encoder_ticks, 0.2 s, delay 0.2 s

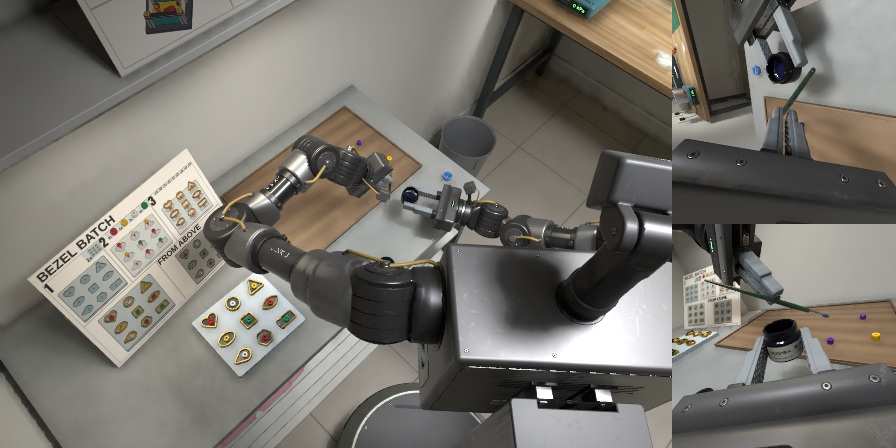R joints 47 10 -98 64 20 23 -124, 540 139 88, 26 97 0, 97 -26 0, 42. L joints 44 48 -50 106 -58 -16 -28, 551 207 138, 38 -55 -74, -33 67 -67, 5. Torso joints 860. Base. Camera -264 350 1267, 52 -2 -86, 4 -100 4
2583,2157,933,2775,2274,2312,641,42,2553,2590,1481,3254,1394,1864,1726,5,860,0,0,2048

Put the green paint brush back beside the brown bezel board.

2583,2157,933,2776,2275,2312,641,33,2311,2765,1474,3415,1699,1804,1131,0,861,0,0,2048
